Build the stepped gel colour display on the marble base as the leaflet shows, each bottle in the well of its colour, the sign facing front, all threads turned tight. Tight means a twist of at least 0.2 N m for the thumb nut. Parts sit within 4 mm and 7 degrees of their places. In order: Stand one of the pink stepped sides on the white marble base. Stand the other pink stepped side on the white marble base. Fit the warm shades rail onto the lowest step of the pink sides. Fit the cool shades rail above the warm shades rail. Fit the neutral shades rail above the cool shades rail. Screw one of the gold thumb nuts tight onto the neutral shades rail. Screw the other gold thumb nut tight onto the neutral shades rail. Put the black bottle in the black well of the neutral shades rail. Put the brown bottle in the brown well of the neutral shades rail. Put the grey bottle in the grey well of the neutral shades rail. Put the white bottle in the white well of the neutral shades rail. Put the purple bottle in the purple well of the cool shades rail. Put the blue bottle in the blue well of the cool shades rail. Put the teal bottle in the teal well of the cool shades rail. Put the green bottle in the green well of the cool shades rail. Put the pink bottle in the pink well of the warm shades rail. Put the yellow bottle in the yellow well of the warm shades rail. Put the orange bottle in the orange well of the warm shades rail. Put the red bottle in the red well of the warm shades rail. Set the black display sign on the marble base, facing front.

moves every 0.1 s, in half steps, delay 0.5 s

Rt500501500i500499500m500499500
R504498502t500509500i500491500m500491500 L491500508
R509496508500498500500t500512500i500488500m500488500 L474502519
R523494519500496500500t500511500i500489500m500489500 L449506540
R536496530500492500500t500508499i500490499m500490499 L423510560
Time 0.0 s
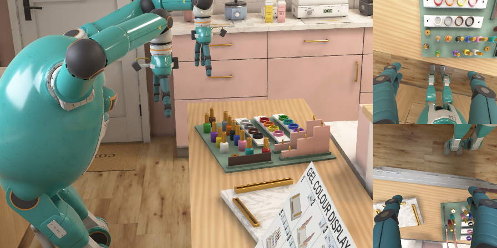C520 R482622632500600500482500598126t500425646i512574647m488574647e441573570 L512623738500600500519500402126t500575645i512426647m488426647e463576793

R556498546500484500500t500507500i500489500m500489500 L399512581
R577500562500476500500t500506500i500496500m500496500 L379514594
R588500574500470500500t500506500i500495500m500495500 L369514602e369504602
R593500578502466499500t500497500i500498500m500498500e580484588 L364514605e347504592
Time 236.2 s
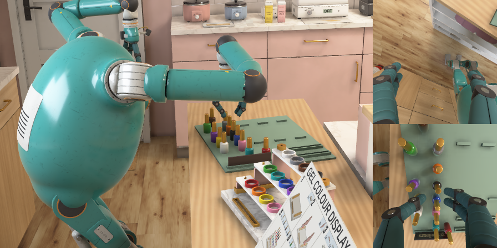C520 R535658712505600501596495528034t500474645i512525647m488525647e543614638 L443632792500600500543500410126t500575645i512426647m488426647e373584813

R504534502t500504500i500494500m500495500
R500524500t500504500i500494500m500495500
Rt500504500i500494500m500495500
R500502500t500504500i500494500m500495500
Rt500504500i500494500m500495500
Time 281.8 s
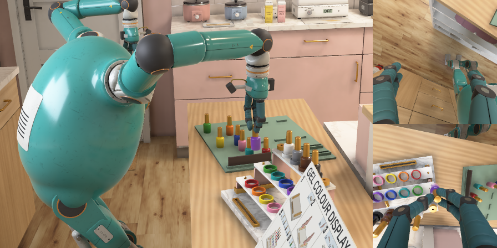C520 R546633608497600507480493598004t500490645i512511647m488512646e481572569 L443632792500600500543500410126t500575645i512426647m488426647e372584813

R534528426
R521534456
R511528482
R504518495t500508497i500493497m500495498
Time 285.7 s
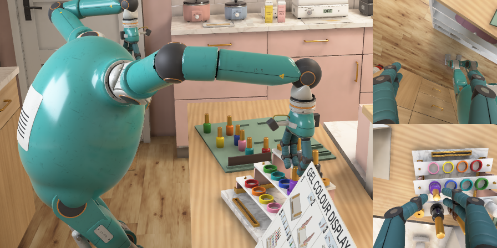C520 R563642564494600505472494596031t500476645i512523646m488525646e492578570 L443632792500600500543500410126t500575645i512426647m488426647e373584813

R456522624503492501500
R462524627503492501500
R468526629502490499500
R475526629502488499500
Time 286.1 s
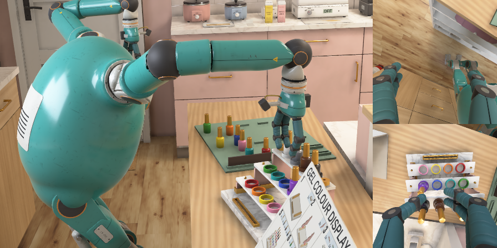C520 R558633576494600504471494596034t500474646i512525646m488525646e487575569 L443632792500600500543500410126t500575645i512426647m488426647e373584813

R482524630502488499500
R486524630503488501500
R490524628502488499500
R491524629503488498500
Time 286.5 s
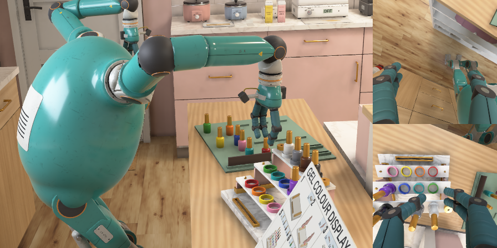C520 R549637602495600504465495594034t500474646i512525646m488525646e484573569 L443632792500600500543500410126t500575645i512426647m488426647e373584813

R492524631503488498500e606556561
R492524631502488499500e608558581
R492522631502488499500e600554595
R491524629502488499500
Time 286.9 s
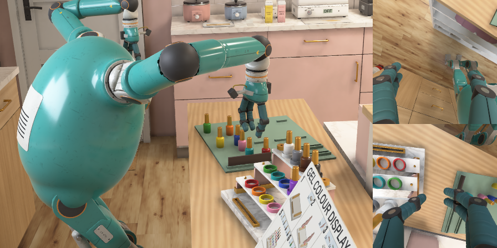C520 R545642630495600503457495590034t500474646i512525646m488525646e498579572 L443632792500600500543500410126t500575645i512426647m488426647e373584813

R490522628501490497500
R491524625502492499500
R493524612502494499500
R493526594502494499500
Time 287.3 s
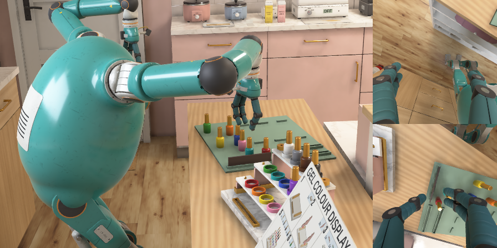C520 R543647658496600504449495586034t500474646i512525646m488525646e521592585 L443632792500600500543500410126t500575645i512426647m488426647e373584813

R496526558
R498526524
R499516505e501500502
hold
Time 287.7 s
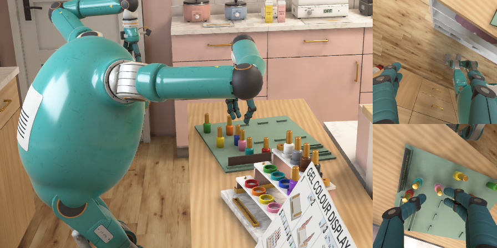C520 R541652686497600503443495582034t500474646i512525646m488525646e538602610 L443632792500600500543500410126t500575645i512426647m488426647e373584813

hold
hold
hold
R500506500t500505500i500496500m500496500
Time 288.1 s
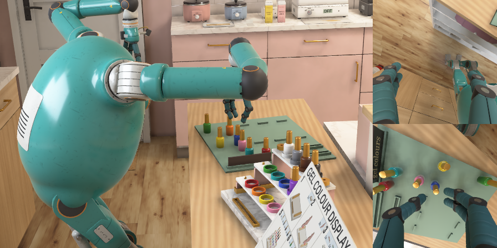C520 R540658700497600503441496580034t500474646i512525646m488525646e542607623 L443632792500600500543500410126t500575645i512426647m488426647e373584813

R501514502t500506500
R501526502t500506500i500495500m500496500
R500534500t500506500i500495500m500496500
R500530500t500506500i500496500m500496500
R500520500t500506500i500495500m500496500
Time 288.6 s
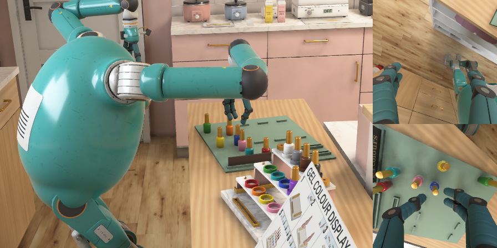C520 R540659700497600504441495580034t500474646i512525646m488525646e542607623 L443632792500600500543500410126t500575645i512426647m488426647e373584813

R500510500t500506500i500495500m500496500
Rt500506500m500496500
Rt500506500i500495500m500496500
Rt500506500i500495500m500496500
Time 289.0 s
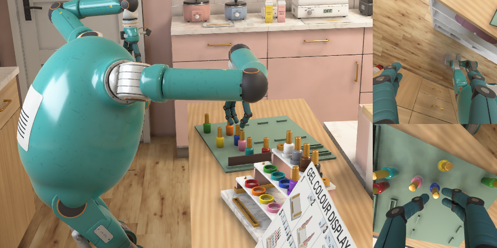C520 R540664700497600504441495580023t500481646i512520646m488521646e542609623 L443632792500600500543500410126t500575645i512426647m488426647e373584813

Rt500500499i500495500m500498500
Rt500504498i500498499m500498499
Rt500508496i500496498m500495498
Rt500510496m500494498
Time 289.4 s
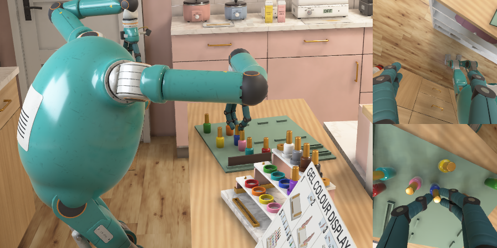C520 R540667700497600504441495580010t500488646i512515646m488516646e542611623 L443632792500600500543500410126t500575645i512426647m488426647e373584813

Ri500495498
R500500500t500509496i500494497
R500498500i500493497m500493497
R500490500
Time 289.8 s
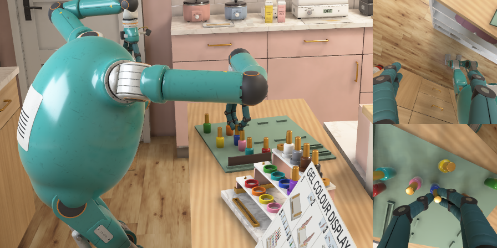C520 R540667700497600504441495580007t500489646i512512647m488515647e542611623 L443632792500600500543500410126t500575645i512426647m488426647e373584813

R500476500
R501454497t500509496m500493498
R501436490
R503416468
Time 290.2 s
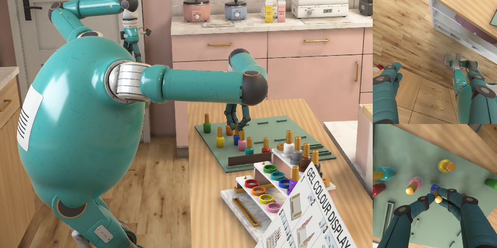C520 R540667700497600504441495580005t500492645i512513646m488514646e542611623 L443632792500600500543500410126t500575645i512426647m488426647e373584813

R503408441
R504422410500498500500
R504444390498496501500
R506466377498494501500e439458390
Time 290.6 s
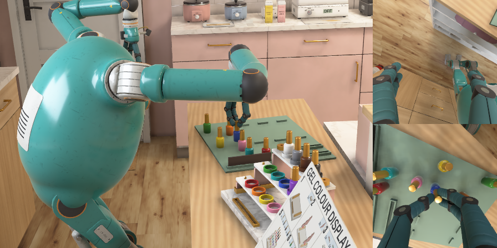C520 R540661700497600504441495580005t500492645i512512646m488514646e542608623 L443632792500600500543500410126t500575645i512426647m488426647e373584813

R507482372498494501500
R506488370500494500500
R506488370500494500500
R506486370498494501500
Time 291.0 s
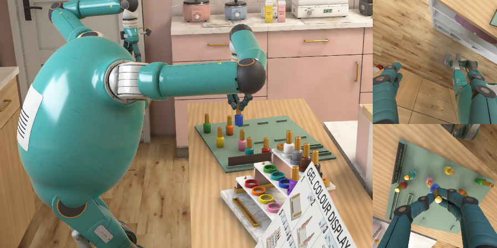C520 R541643688497600505440495580005t500492645i512512646m488514646e538599612 L443632792500600500543500410126t500575645i512426647m488426647e372584813

R507488372498494501500
R509488371498492501500
R512488371498492501500
R519486372500492500500e418470478
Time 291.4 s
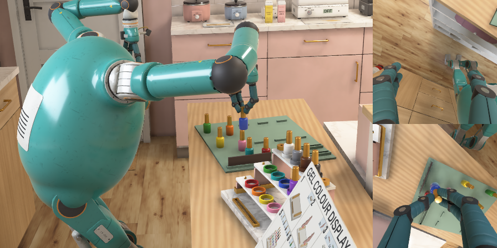C520 R542638661497600505437495577005t500492645i512512646m488514646e522590587 L443632792500600500543500410126t500575645i512426647m488426647e372584813

R526486372500494500500
R533488373497494499500
R540490376497494499500
R546492379498494501500
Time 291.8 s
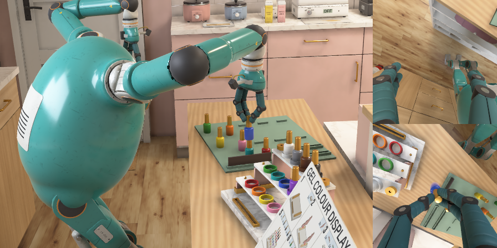C520 R543635632496600505433494574005t500492645i512512646m488514646e498579572 L443632792501600500543500410126t500575645i512426647m488426647e372584813

R549500384498496501500
R543520409
R530534435
R517534465
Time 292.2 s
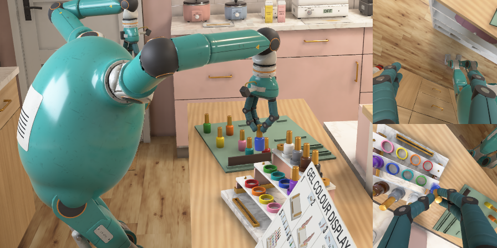C520 R548632605496600505430494571005t500492645i512512646m488514646e484574569 L443632792501600500543500410126t500575645i512426647m488426647e372584813

R509526488
R503516498
R500510500
R498508501
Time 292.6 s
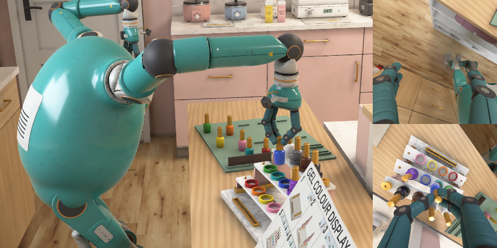C520 R558633581495600505428493569005t500492645i512512646m488514646e486575569 L443632792500600500543500410126t500575645i512426647m488426647e372584813

hold
R500502500
hold
hold
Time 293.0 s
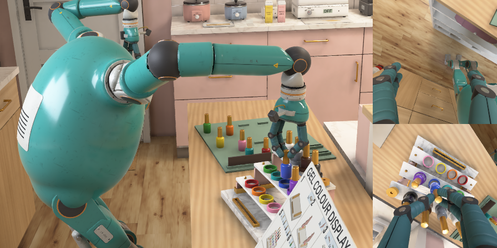C520 R560639576495600504428494569005t500492645i512512646m488514646e488576569 L443632792500600500543500410126t500575645i512426647m488426647e372584813

Rm500492497
hold
hold
R502502499502500499500
R502506496504500500500
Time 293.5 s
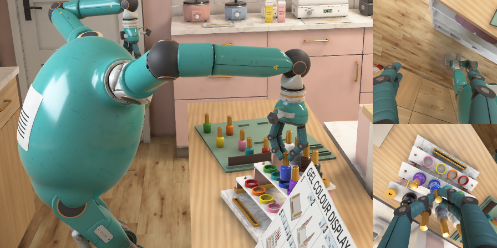C520 R560640576495600504428494569004t500492645i512512646m488514646e488576569 L443632792500600500543500410126t500575645i512426647m488426647e373584813

R502508496505500501500
R502510496505500501500
R501512497
R500512500501500502500
R499512503
R500512500
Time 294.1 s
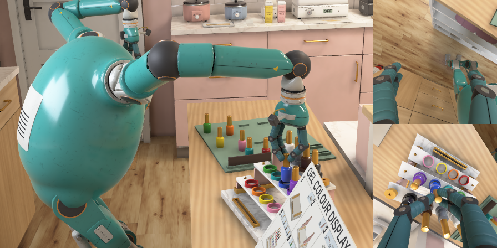C520 R560641575495600506428493569004t500492645i512512646m488514646e488576569 L443632792500600500543500410126t500575645i512426647m488426647e373584813

R500508500
hold
hold
R500502500t500506497i500495498m500494498
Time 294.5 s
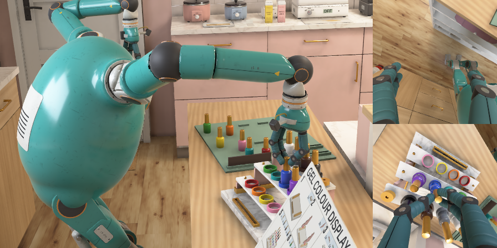C520 R561643575494600508428490569004t500492645i512512646m488514646e489577570 L443632792500600500543500410126t500575645i512426647m488426647e373584813

Rt500502499i500499499m500498499
Rt500499500i500501500m500501500
Rt500498500i500502500m500503500
R500500500t500497500i500504500m500504500
R500496500t500495500i500505500m500505500
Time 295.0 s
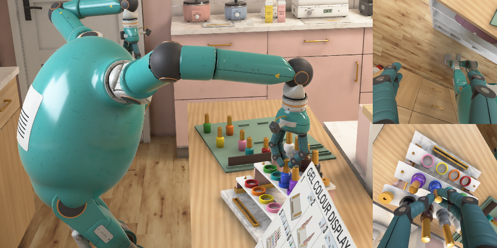C520 R561645575494600508428490569004t500492645i512512646m488514646e490577570 L443632792500600500543500410126t500575645i512426647m488426647e373584813

R500486500t500484500i500514500m500513500
R500474500t500486500i500510500m500509500
R499452505i500506500m500504500
R491436517
R472442553m500499500
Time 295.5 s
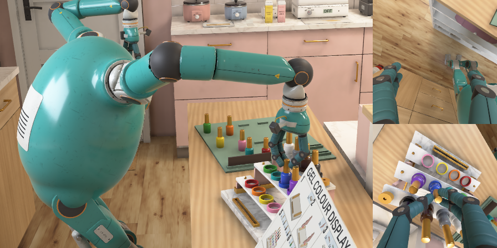C520 R561645575494600508428490569009t500489645i512514646m488516646e490577570 L443632792500600500543500410126t500575645i512426647m488426647e373584813

R455464590500502500500e467490494
R450496614499504498500
R453522623499506498500
R463536629498508501500
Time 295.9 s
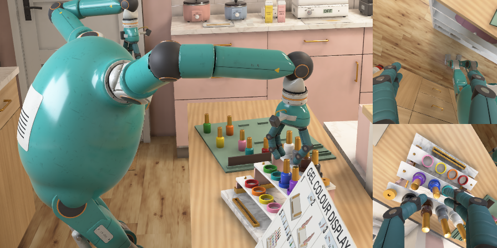C520 R560639576494600508428490568034t500475646i512525646m488526646e489576570 L443632792500600500543500410126t500575645i512426647m488426647e373584813

R475538634501508502500
R488536636501508502500
R495536636500510500500
R498536637500510500500
